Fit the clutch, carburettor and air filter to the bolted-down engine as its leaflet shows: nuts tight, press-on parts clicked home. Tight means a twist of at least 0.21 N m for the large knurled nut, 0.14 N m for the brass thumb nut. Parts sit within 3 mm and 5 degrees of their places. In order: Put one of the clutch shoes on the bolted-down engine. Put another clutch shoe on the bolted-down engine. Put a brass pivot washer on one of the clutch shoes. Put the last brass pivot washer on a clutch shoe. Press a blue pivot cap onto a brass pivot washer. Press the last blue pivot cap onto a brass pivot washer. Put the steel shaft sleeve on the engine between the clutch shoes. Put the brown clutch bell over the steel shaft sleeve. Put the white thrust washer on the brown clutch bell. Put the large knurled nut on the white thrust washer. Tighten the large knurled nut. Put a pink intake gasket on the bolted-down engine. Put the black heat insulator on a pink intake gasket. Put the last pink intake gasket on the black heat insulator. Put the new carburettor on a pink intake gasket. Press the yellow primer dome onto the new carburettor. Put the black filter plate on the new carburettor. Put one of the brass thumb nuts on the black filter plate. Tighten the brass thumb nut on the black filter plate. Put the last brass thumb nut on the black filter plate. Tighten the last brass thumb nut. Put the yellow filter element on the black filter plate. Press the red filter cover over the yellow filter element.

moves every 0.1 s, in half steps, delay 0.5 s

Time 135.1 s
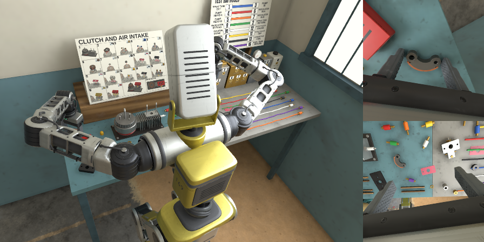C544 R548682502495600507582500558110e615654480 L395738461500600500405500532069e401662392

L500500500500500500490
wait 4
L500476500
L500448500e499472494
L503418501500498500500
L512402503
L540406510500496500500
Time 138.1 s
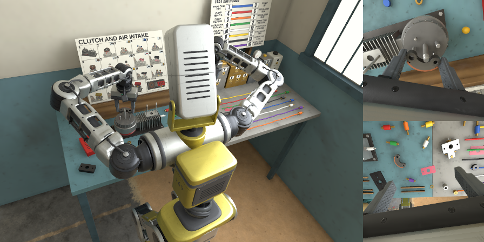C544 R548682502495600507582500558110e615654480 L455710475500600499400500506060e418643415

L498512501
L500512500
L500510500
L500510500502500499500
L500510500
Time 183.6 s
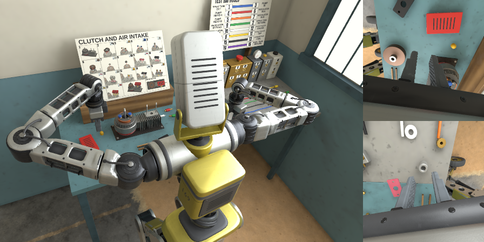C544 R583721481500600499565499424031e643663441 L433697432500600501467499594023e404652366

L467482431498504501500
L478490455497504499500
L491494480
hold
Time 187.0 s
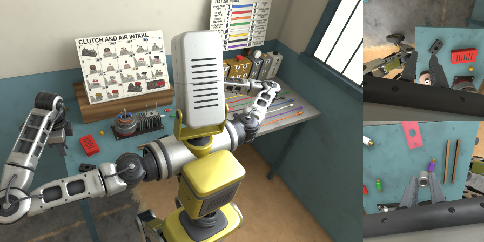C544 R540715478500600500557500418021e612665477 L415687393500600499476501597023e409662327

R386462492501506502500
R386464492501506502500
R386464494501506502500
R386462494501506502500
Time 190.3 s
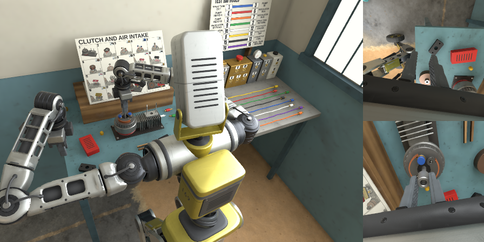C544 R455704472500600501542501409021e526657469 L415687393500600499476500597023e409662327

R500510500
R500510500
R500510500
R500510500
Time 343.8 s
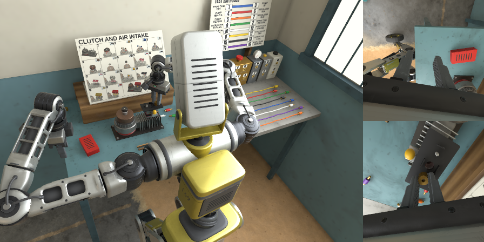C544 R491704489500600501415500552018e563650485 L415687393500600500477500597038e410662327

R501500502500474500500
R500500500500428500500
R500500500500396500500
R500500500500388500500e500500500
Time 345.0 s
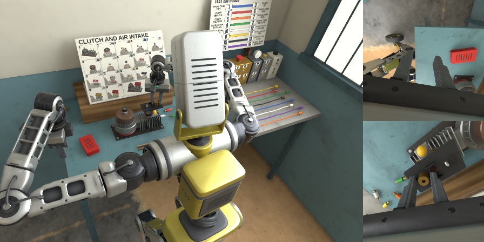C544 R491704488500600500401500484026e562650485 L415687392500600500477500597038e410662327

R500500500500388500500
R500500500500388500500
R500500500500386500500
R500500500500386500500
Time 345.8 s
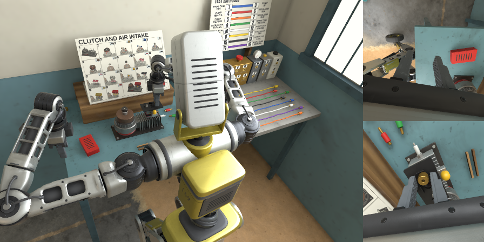C544 R491704488500600500530500405026e562654485 L415687392500600500477500597038e410662327

R500500500500386500500
R500502500500388500500
R500500500500412500500
R500500500500458500500
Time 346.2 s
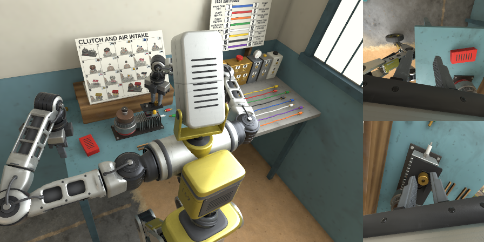C544 R491704488501600500592500460026e562656485 L415687392500600500477500597038e410662327

R500500500
hold
hold
R500500500500500500474
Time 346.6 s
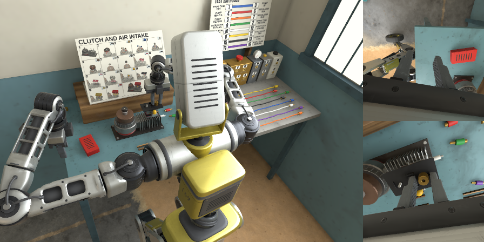C544 R490705488500600501594500534026e562656486 L415687392500600500477500597038e410662327

hold
hold
hold
R500498500500524500500
R500496500500570500500
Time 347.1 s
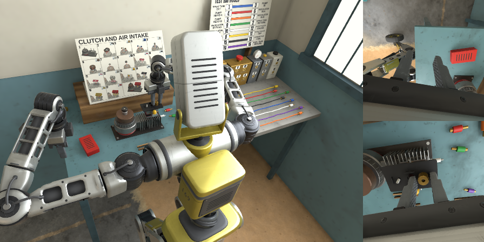C544 R491704488500600501586500550026e562657486 L415687392500600500477500597038e410662327

R500496500500602500500
R500496500500610500500
R500494500500610500500e499486498
R500494500500612500500
R500494500500612500500
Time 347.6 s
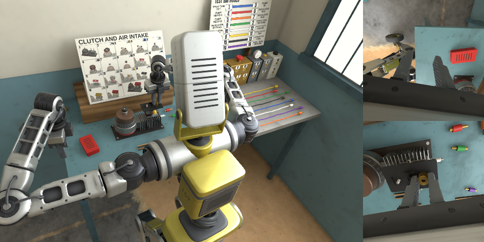C544 R491704488500600500590500544017e562657486 L415687392500600500477500597038e410662327

R500494500500612500500
R502494499500612500500
R502494499500612500500
R502494499500610500500
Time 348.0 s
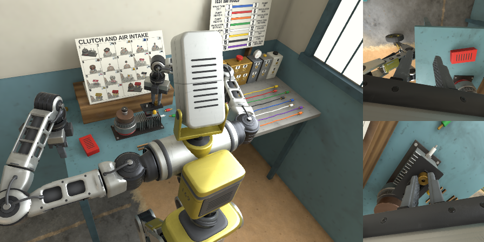C544 R490704488500600500597500477017e562655485 L415687393500600500477500597038e410662327

R502494499500610500500
R502494499502612499500
R502494499502612499500e501482497
R502494499500612500500
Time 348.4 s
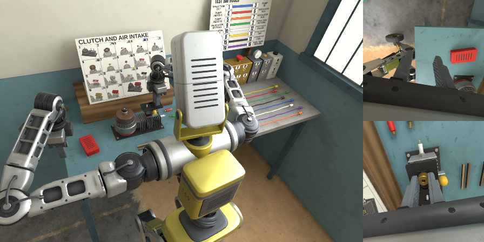C544 R490704488500600500537500407017e562654485 L415687393500600500477500597038e410662327

R502494499500612500500
R501494497500612500500
R501494497500612500500
R501494497500612500500
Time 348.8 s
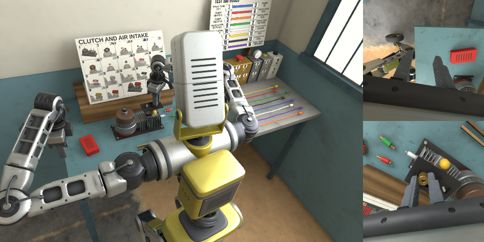C544 R490705489500600500455500411017e562653485 L415687393500600500477500597038e410662327

R500494500500612500500
R500496500500612500500
R500498500500612500500
R500498500500588500500
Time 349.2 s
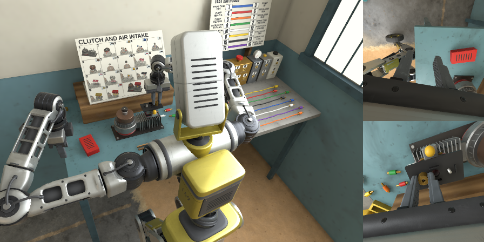C544 R490705489500600500403500475017e563651485 L415687393500600500477500597038e410662327

R500500500499542498500
hold
R502500499500502500500
hold
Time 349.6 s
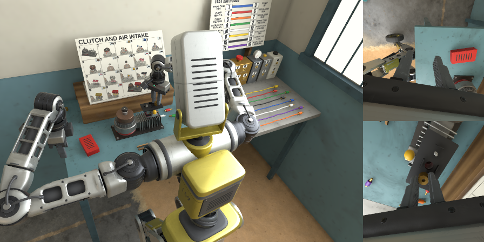C544 R490704488500600500416500555019e563649484 L415687393500600500477500597038e410662327

hold
R500500500500500500515
R500500500500500500509
hold
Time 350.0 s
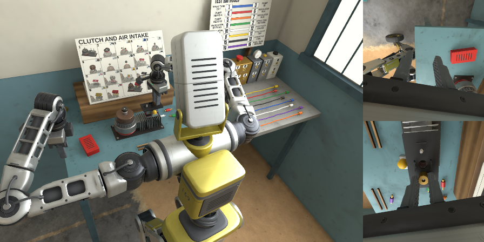C544 R490704488500600500444500583018e562648484 L415687392500600500477500597038e410662327

hold
R507490497
R518470491
R542458480e541472498
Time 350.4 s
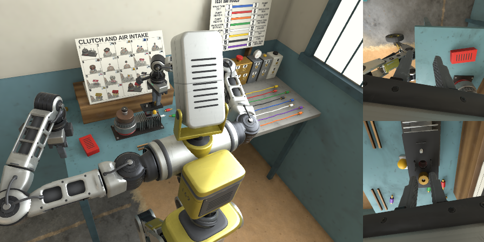C544 R490704488500600500444500583023e563648484 L415687393500600500477500597038e410662327

R572462466
R594470455
R603474451
R602474449
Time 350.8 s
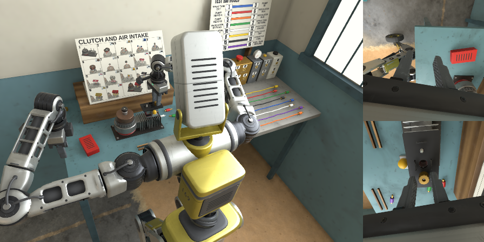C544 R491704488500600500444500583027e563648484 L415687392500600500477500597038e410662327

R601476452
R590480457
R572486466
R545490478
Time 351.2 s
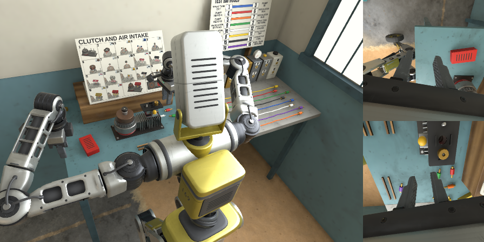C544 R502696483500600500444499583027e577643484 L415687392500600500477500597038e410662327

R518496491
R504500498
R500500500499500498500
hold
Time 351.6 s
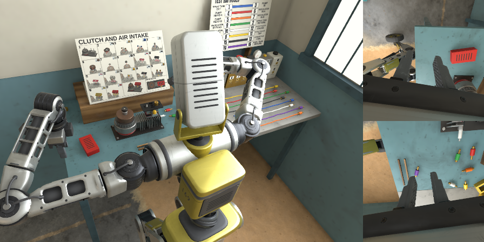C544 R524690472499600501444499583027e598643480 L415687392500600500477500597038e410662327

B504500500
B517500500
R498502501 B533500500
B544500500
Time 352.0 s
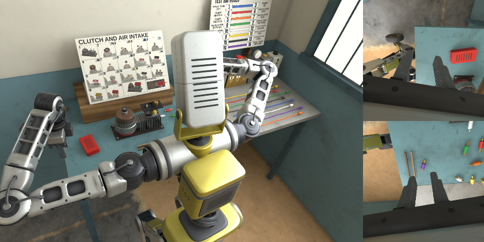C544 R533689468500600500444500583027e604643478 L415687392500600500477500597038e410662327

B547500500
B542500500
B529500500
B512500500
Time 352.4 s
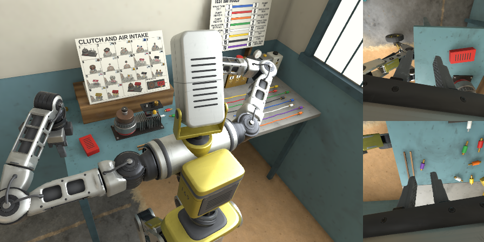C544 R532688470500600501444500583027e602643480 L414687394500600501477499597038e408662329

hold
hold
hold
hold
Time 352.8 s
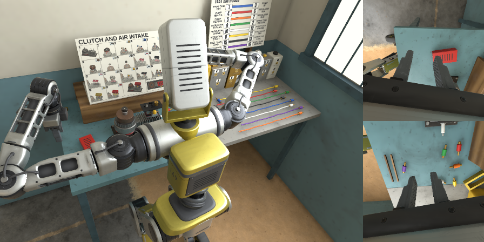C544 R523689486500600500444500583027e593643497 L406687410500600500477500597038e399662346

hold
R505482502500488500500 L495488518501492497500
R512466503500474500500 L488484539502484495489
R523474507500456500500 L480504565503474492500
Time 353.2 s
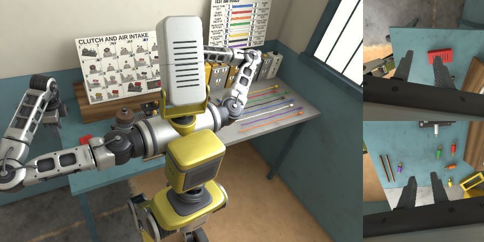C544 R521689490500600500444500583027e591643500 L403687414500600500477500597038e398662349

R531490510500440500500 L473532588504464489500
R534500510500430500500 L469546601506458488500
R536502511500426500500 L466552605507456488500
R536502511500426500500 L467552607510456489500
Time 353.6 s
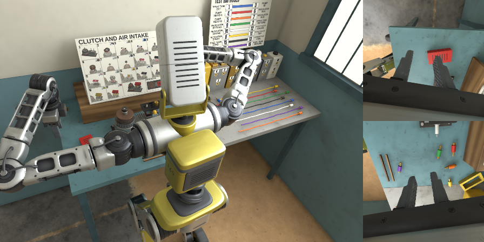C544 R521687490500600500441500581027e592643500 L403686416501600501474499597038e397661350

R536504511500426500500 L467552607511458490500
R536504510500426500500 L465552608511458490500e496510566
R537504509502426499500 L463552608514456491500e499508567
R536502511502426499500 L463550608514456493500
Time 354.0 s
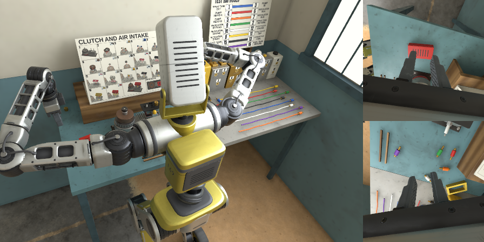C544 R527684492500600500413500550027e597646498 L397691434508600504451500587027e393661363

R536502511499426498500 L463550608513456494500
R536504511499426498500 L463552608514456493500
R536504511500426500500 L462552607515456495500
R536502510500426500500 L461550605514458498500
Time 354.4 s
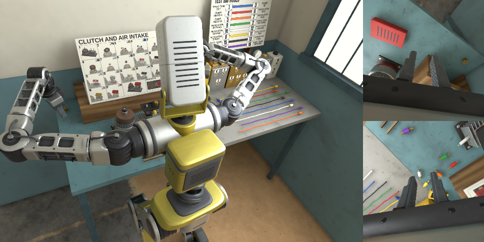C544 R535685495499600500400499496027e604651495 L390703457514598514426501567027e390663379

R536502510500426500500 L464550597515460499500
R536504511500426500500 L474548570512470501500
R538502511500426500500 L483542544507482501500
R537502509500426500500 L490526520
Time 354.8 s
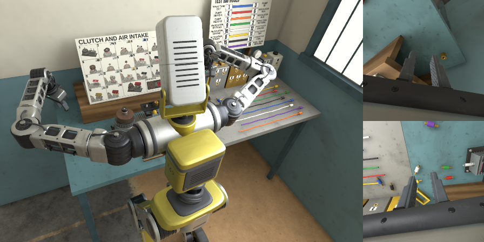C544 R543685497500600500418500443027e611654490 L382714481513595528408501539027e392667395

R536504510500426500500 L496508506503498501500
R536504511500424500500 L498500501
R536502511500426500500
R536502510502428499500
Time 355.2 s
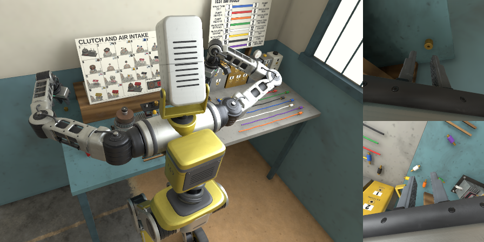C544 R551686500500600500461500408027e617658485 L375725500506592539401501513027e397672411

R533502509502430499500
R528502507499442498500
R520502506499460498500
R511502504500478500500
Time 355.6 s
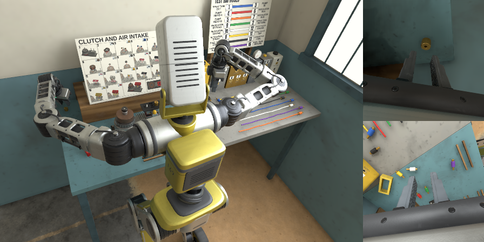C544 R559687502499600500516500401027e622660479 L373728503504591540400500509027e399674414

hold
hold
hold
hold
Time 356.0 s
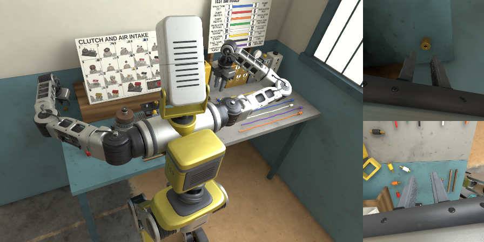C544 R567687504500600500562500421027e625661474 L373728503504591540400500509027e399674414

hold
hold
R499500498
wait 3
L500514500
L500526500
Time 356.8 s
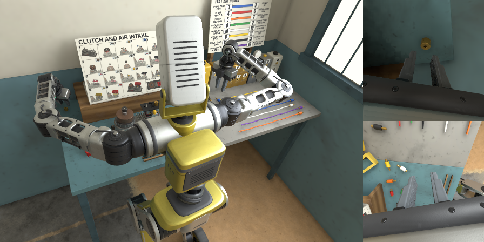C544 R568687504500600500569500428027e626662473 L373728503504591540400500509027e399674414

L501532502500498500500
L501528502
L500518500
hold
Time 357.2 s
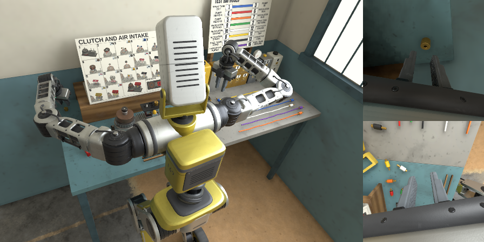C544 R568687504500600500569500428027e626662473 L373728503504591541400500509027e399674414

L500500500
L500500500500500500473
hold
hold
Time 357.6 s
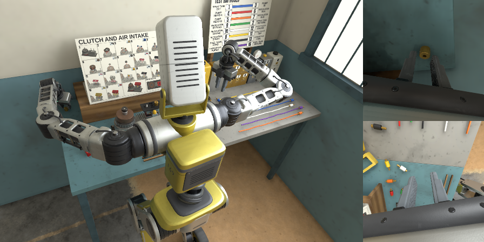C544 R568687504500600500569500428027e626662473 L373735503503591540400500508027e399677415

hold
hold
hold
L504478489
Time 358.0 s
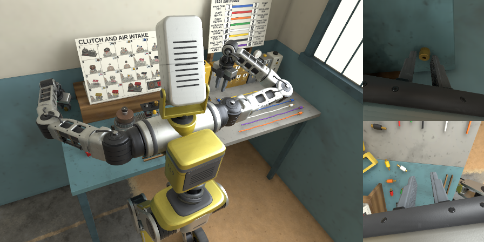C544 R568687504500600500569500428027e626662473 L373735503503591541400500508018e399677415

L512456474500498500500
L523450447500494500500
L533458425500490500500
L540460408500488500500
L546460401499488498500
L552460400499488498500
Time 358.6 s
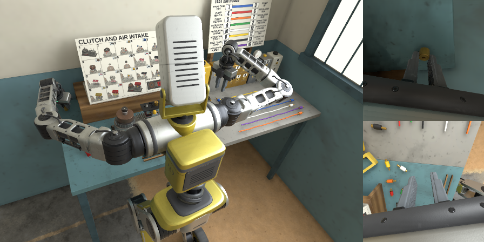C544 R568687504500600500569500428027e626662473 L374734502503591540400500508018e399676413

L559458405499488498500
L577456428499486498500
L593454458499486498500
L604454490497486499500
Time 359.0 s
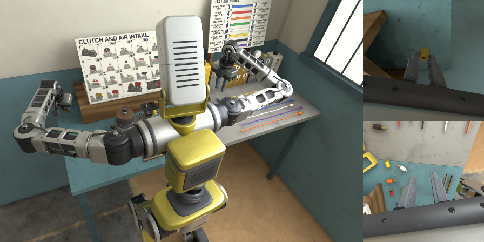C544 R568687504500600500569500428027e626662473 L380723487500591541400499501018e392671393

L609458515497486499500e494484558
L610460527499488498500
L609460530500488500500
L609460530500488500500
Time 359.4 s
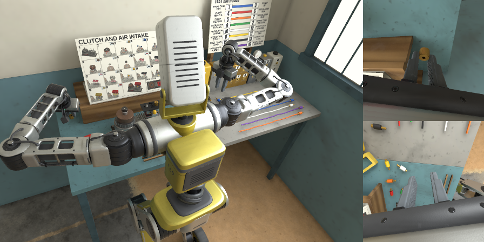C544 R568687504500600500569500428027e626662473 L397713467495591541401500490018e391667373

L611460529500488500500
L610460527499488498500
L609460528499486498500e548462615
L609460528500486500500e559454609
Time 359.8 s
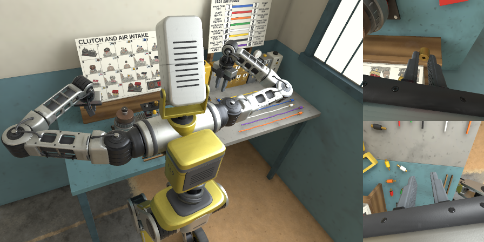C544 R568687504500600500569500428027e626662473 L420703470492591540402500480018e390664383

L610460527502488499500
L610464527502488499500
L606470527500488500500e589444580
L585502521500490500500e571458555
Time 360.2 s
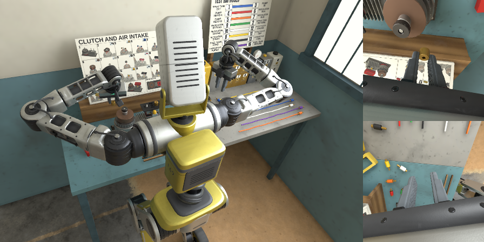C544 R568687504500600500569500428027e626662473 L442696475488591539404500472018e395659407

L558540515e544496537
L528562509501498497500
L508562503
L500540500
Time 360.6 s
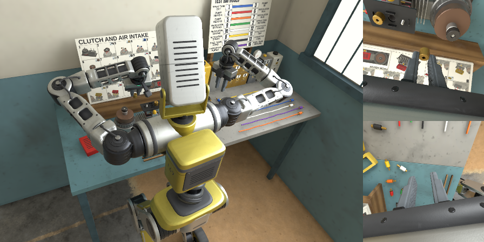C544 R568687504500600500569500428027e626662473 L469686482484591537408500461018e410650430

L499514498
L499502498
hold
hold
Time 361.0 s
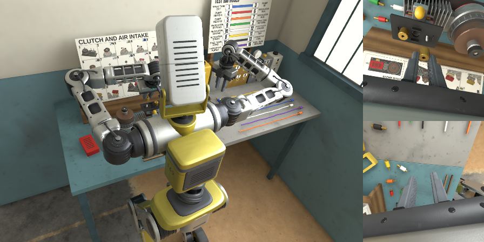C544 R568687504500600500569500428027e626661473 L480695485483591537409500458018e421647440

L498504501
L498508501
L498510501
L499510498
L500510500
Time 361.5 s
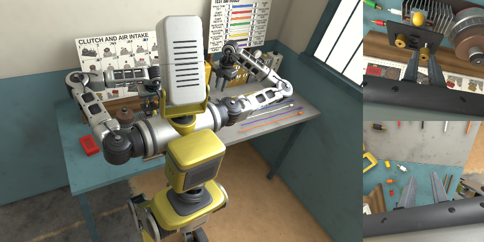C544 R568687504500600500569500428027e626661473 L479699485483591537409500458018e421650440

L500512500
L500512500
L500512500
hold
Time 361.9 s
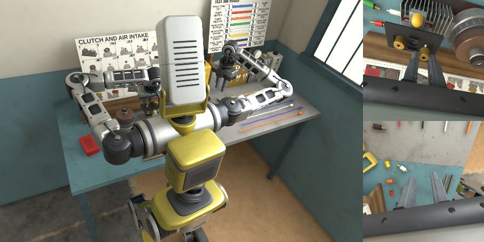C544 R568687504500600500569500428027e626661473 L479700485483591537409500458018e421651440

L501506502
hold
hold
L500500500
